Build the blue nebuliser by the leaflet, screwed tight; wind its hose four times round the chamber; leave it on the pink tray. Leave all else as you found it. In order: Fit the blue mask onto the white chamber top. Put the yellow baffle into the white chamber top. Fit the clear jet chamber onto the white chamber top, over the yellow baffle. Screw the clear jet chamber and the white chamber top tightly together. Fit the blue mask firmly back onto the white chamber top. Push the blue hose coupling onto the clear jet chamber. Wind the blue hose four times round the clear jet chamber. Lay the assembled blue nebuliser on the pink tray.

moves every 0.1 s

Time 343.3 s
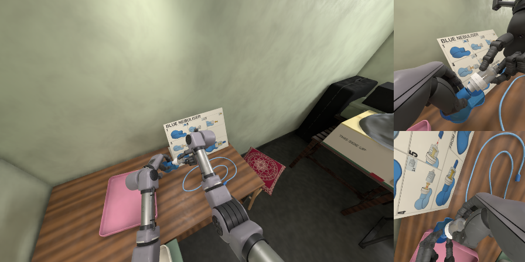C544 R476660357412547491546588512027t511526624i522566625m505569625r488543556l472540551e522623276 L457668354543585530507530405020t515472624i522436625m505437624r488456556l472460551e459645239 E487544

hold
hold
hold
R500502499
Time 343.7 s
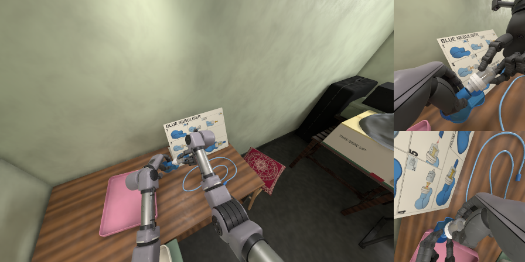C544 R476660357412547491546588512027t513525624i522566625m505568625r488543556l472540551e522623276 L457668354543585530507530405020t515472624i522436625m505437624r488456556l472460551e459645239 E487544

R500503499
R500503499
R499502500
R497502500
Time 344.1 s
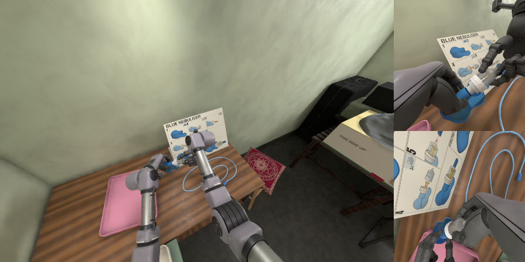C544 R476661356412547491546588512027t513525624i522566625m505568625r488543556l472540551e522623276 L457668354543585530507530405020t515472624i522436625m505437624r488456556l472460551e459645239 E487544

R496501500
hold
R499500500
hold
hold
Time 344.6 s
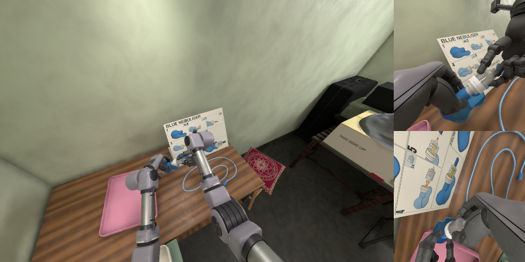C544 R475661356412547492546588512027t513525624i522566625m505568625r488543556l472540551e522623276 L457668354543585530507530405020t514472624i522436625m505437624r488456556l472460551e459645239 E487544

R498501500
R496502499
Lt506471489
Lt507467486i499518493m500515493
